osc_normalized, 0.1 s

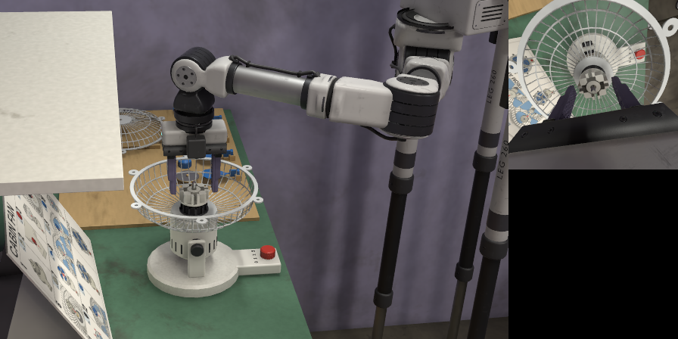R 752 -3 188, -1 0 -100, -94 35 0, 64. Base. Camera 1358 1205 930, -46 -76 -46, -87 50 4

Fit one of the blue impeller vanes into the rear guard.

[-0.010, -0.012, 0.088, -0.005, 0.002, 0.015, -0.17, 0.000, 0.000, 0.000]
